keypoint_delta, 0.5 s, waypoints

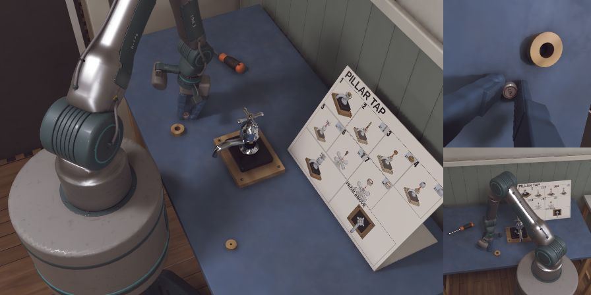R -126 1168 1112, -20 98 -2, -98 -20 -6, 19. Base. Camera 2000, -1 77 64, 100 1 0

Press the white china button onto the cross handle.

R534409471485498503503500506 B500500500
